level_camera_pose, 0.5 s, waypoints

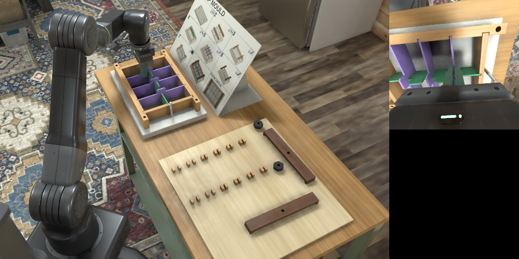R -194 1010 1183, 0 100 0, -43 0 90, 3. Base. Camera 1084, 0 75 67, 100 1 0
R451753546500600500457500590003 B500500500

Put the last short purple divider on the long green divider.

R451752546500600500457500591016 B500499500
